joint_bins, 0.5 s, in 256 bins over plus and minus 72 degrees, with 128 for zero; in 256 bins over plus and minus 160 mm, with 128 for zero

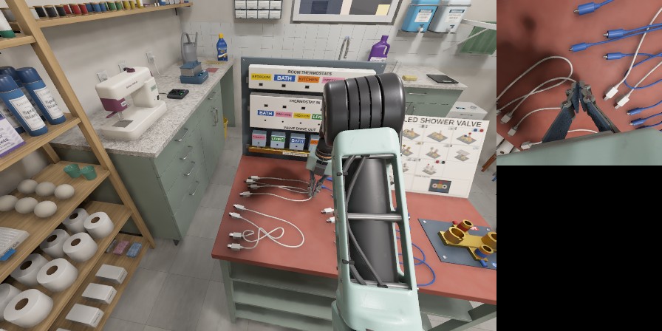R joints -12 43 -19 87 17 52 4, 593 -6 41, 1 1 -100, -28 -96 -1, 3. Torso joints 370. Base. Camera 4 149 637, 76 13 -64, 17 -99 0

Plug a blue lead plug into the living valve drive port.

118 111 121 159 129 115 148 1 128 128 128 128
